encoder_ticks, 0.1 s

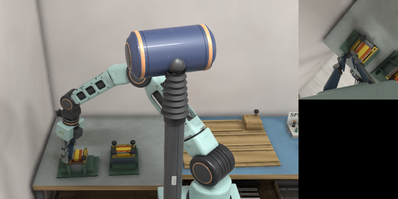R joints -44 44 15 85 -12 42 7, 383 507 98, 7 17 -98, 82 -57 -4, 21. Torso joints 347. Base. Camera -963 244 1170, 85 -4 -52, -6 -100 -1
1544,2548,2216,3013,1917,2531,2128,21,347,0,0,2048

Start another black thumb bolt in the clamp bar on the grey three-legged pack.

1544,2550,2215,3013,1917,2530,2128,33,347,0,0,2048
